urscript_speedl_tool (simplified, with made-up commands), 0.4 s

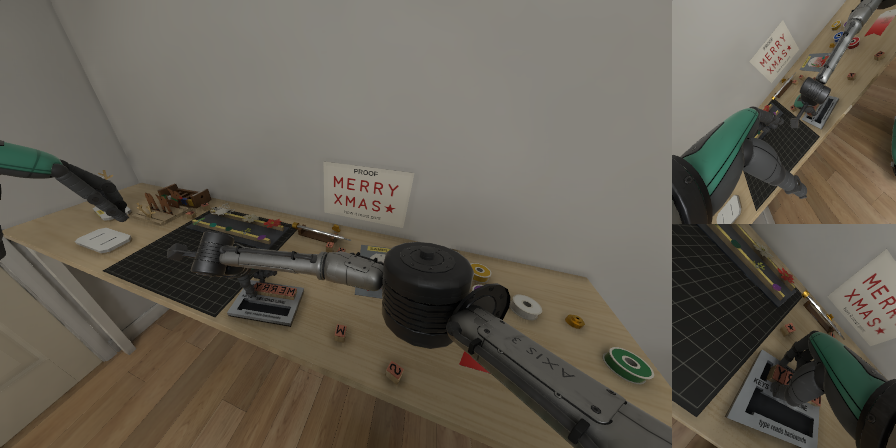R -194 442 397, 2 100 1, 19 -1 98, 17, tips 15 24 125, 16 68 125, 7 45 63, -10 43 56, -22 42 51. L -364 173 249, 0 100 0, -63 0 -77, 96, tips 15 12 123, 21 -106 124, 4 -106 125, -13 -107 122, -28 -104 102. Base. Head -5 26. Camera 474, 1 54 84, 100 -1 0

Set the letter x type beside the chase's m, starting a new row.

right: speedl(in_tool([0.000, 0.000, -0.019, 0.00, 0.00, 0.00]), a=5)
right: rq_move(208)
right: set_thumb([0.000, 0.000, 0.000])
right: set_index([0.000, 0.003, 0.000])
right: set_middle([0.000, 0.000, 0.015])
right: set_ring([0.000, -0.009, 0.016])
right: set_little([0.002, -0.006, 0.017])
left: speedl(in_tool([0.000, 0.000, 0.000, 0.00, 0.00, 0.00]), a=5)
left: rq_move(0)
left: set_thumb([0.000, 0.000, 0.000])
left: set_index([0.000, 0.000, 0.000])
left: set_middle([0.000, 0.000, 0.000])
left: set_ring([0.000, 0.000, 0.000])
left: set_little([0.000, 0.000, 0.000])
set_base([0.000, 0.000, 0.000])
set_head([0.00, 0.00])
